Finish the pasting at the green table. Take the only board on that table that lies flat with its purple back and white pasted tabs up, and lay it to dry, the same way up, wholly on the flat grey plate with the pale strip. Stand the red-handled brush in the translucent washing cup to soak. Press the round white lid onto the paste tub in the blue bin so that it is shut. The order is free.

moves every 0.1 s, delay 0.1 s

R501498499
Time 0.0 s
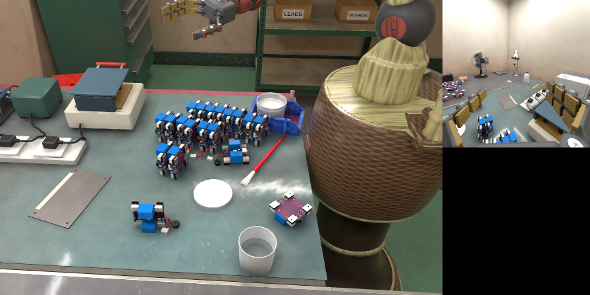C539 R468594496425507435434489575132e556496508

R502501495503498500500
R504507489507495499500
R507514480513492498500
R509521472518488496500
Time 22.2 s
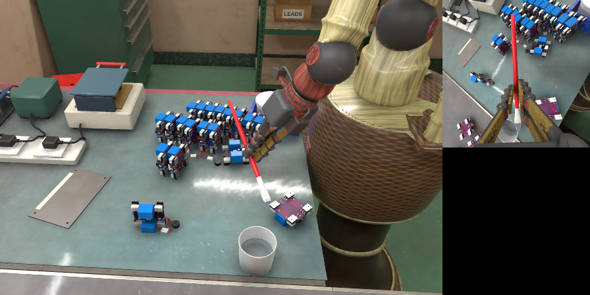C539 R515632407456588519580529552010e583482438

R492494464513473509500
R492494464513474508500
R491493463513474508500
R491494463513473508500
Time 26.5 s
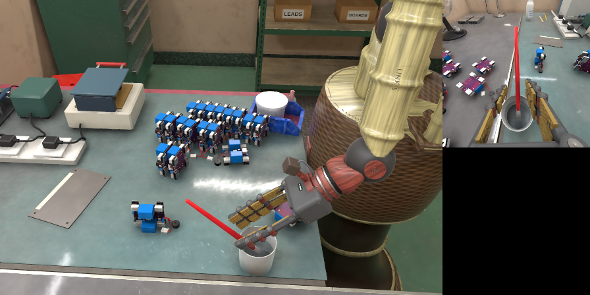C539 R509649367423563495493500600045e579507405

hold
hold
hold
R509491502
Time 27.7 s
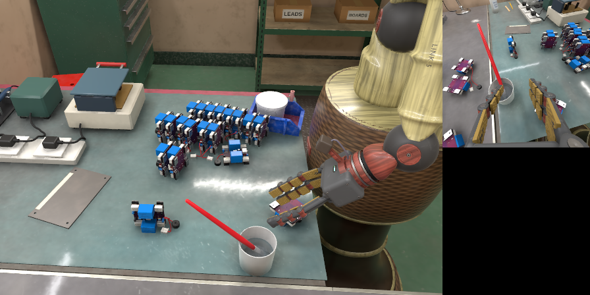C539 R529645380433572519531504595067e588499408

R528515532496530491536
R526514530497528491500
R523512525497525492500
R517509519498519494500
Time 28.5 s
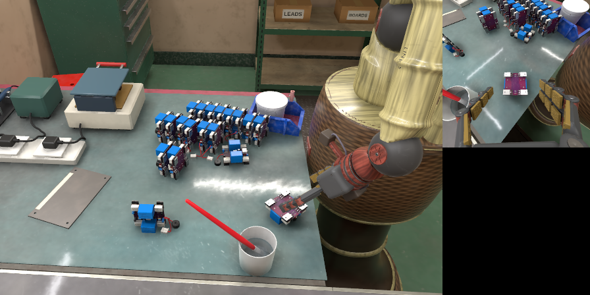C539 R544654396463582543576500565108e584500405

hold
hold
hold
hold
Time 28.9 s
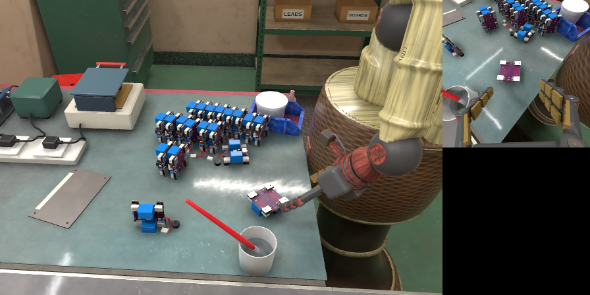C539 R544654396464583543577500564108e584500405

hold
R492499506499502500500
R482499511499505500500
R471498516500508500500
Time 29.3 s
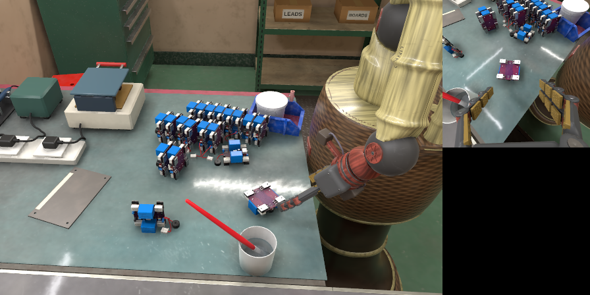C539 R542654397465583543578500563108e583500405

R467498517500509500500
R471498514500507500500
R480498511500505501500
R491497506
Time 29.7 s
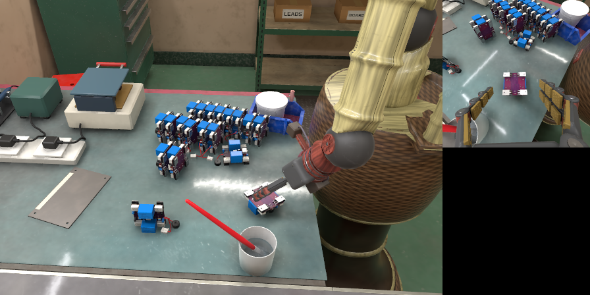C539 R529654403470583547584499554108e573501408

R498498502
hold
hold
R499505503500500500490
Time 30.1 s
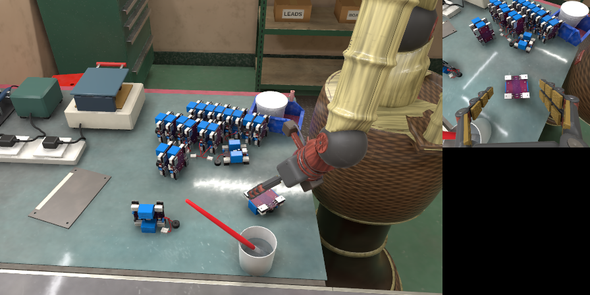C539 R528654404470583547585500553108e572501408

R497513506
R496521508
R497523508
R498521507
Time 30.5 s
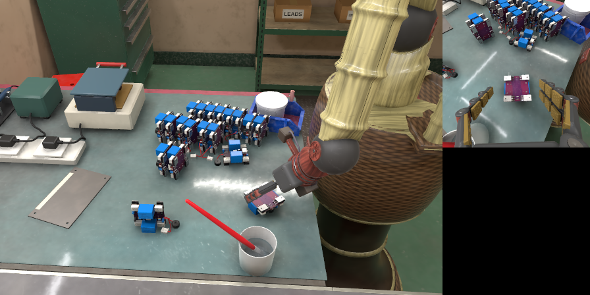C539 R526660406471583548585500553106e569505406

R498517505
R499514504
R500511503
R501506502
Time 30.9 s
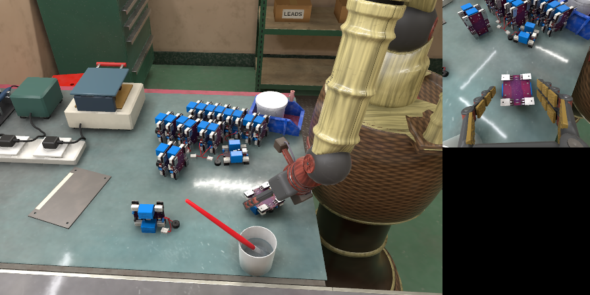C539 R525668408471583548585500553098e565511403

R501501501
hold
R501498501500500500472
hold
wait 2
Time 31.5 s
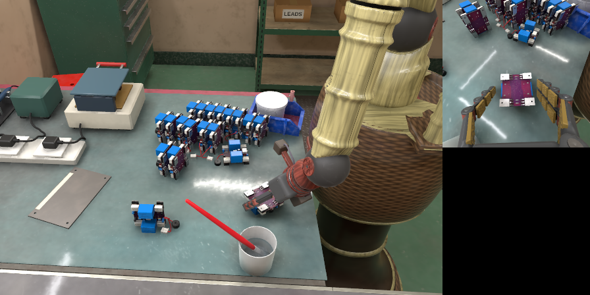C539 R525669408470583548585500553098e565512403

hold
hold
hold
hold
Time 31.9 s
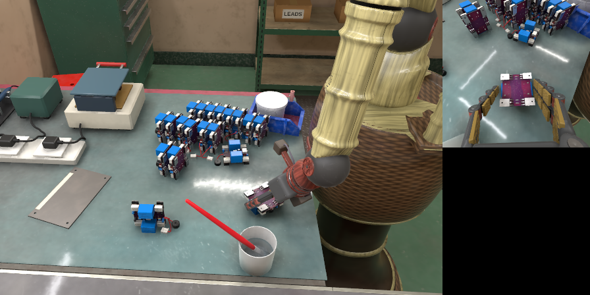C539 R525669408470583548585500553080e565512403

hold
hold
R501497500499500500495
R501489500
R501480501
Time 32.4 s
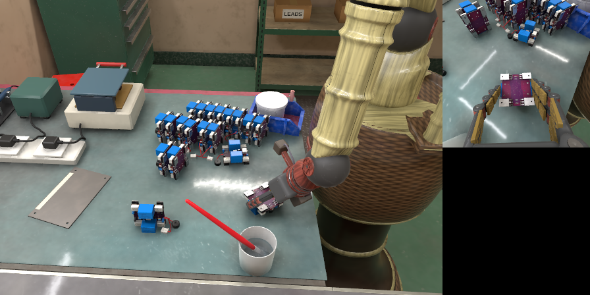C539 R525669408471583548585500553073e565512403

R501476501
R501478501
R500486500
R500494501501500500500
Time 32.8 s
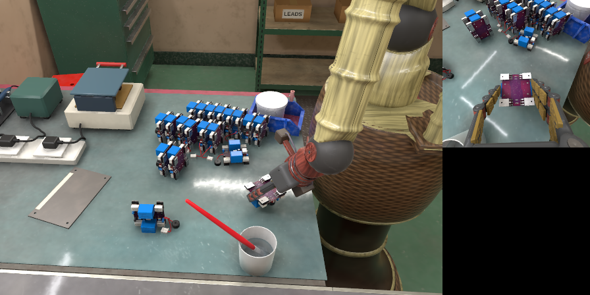C539 R525661408470583547585500553073e567506407

hold
hold
hold
hold
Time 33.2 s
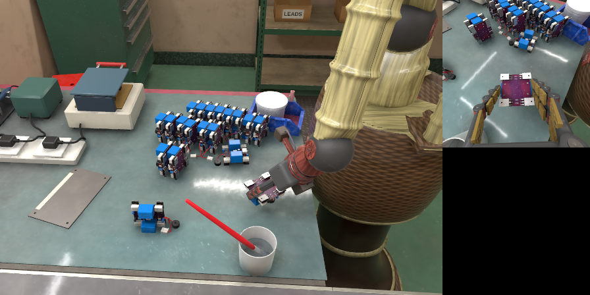C539 R525660408471583548585500553073e568505407

R493497501500495501500
R484496502500491500500
R472494504500485500500
R463492506500480500500
